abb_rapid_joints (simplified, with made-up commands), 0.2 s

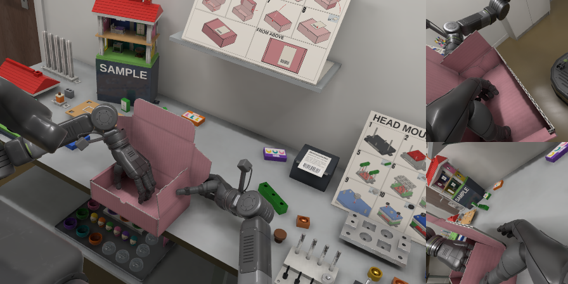R joints 54 30 -35 83 96 -58 45, 578 -47 83, -32 92 -22, 92 24 -31, 96, tips 15 -12 123, 21 106 124, 4 106 126, -13 106 122, -28 104 102. L joints 65 29 -45 86 86 -87 -48, 518 95 17, -2 -1 -100, 4 100 -1, 70, tips 15 -4 124, 21 -89 125, 4 -90 125, -12 -90 122, -27 -90 109. Torso joints 180. Base. Camera -128 -418 793, 75 33 -58, 48 -87 13
T_ROB_R: MoveAbsJ [53.6,29.9,-35.1,83.4,96.2,-57.7,45.1], v10, fine, tool0;
T_ROB_R: g_MoveTo 96.0;
T_ROB_R: Set_thumb [15.5,-12.0,123.1];
T_ROB_R: Set_index [21.4,105.6,124.3];
T_ROB_R: Set_middle [3.7,105.8,125.5];
T_ROB_R: Set_ring [-12.5,106.4,121.5];
T_ROB_R: Set_little [-27.8,104.2,102.3];
T_ROB_L: MoveAbsJ [64.9,28.7,-45.0,86.4,86.0,-87.3,-47.8], v10, fine, tool0;
T_ROB_L: g_MoveTo 69.9;
T_ROB_L: Set_thumb [15.0,-4.5,124.2];
T_ROB_L: Set_index [21.0,-89.0,125.2];
T_ROB_L: Set_middle [4.1,-89.6,125.0];
T_ROB_L: Set_ring [-12.4,-90.1,121.8];
T_ROB_L: Set_little [-26.9,-90.4,108.7];
Set_torso [179.7];
Set_base [0.0,0.0,0.0];

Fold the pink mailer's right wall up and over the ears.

T_ROB_R: MoveAbsJ [52.7,29.0,-35.6,84.6,94.0,-54.7,47.7], v60, fine, tool0;
T_ROB_R: Set_thumb [18.0,-11.5,123.6];
T_ROB_R: Set_index [21.4,105.9,124.3];
T_ROB_R: Set_middle [3.7,106.0,125.5];
T_ROB_R: Set_ring [-12.5,106.5,121.5];
T_ROB_R: Set_little [-28.5,104.9,101.7];
T_ROB_L: MoveAbsJ [64.9,28.5,-45.6,86.0,85.6,-87.7,-47.7], v20, fine, tool0;
T_ROB_L: g_MoveTo 71.4;
T_ROB_L: Set_thumb [14.6,-4.9,124.3];
T_ROB_L: Set_index [20.9,-88.9,125.2];
T_ROB_L: Set_middle [4.1,-92.9,126.2];
T_ROB_L: Set_ring [-12.5,-90.4,121.8];
T_ROB_L: Set_little [-27.1,-92.1,108.9];
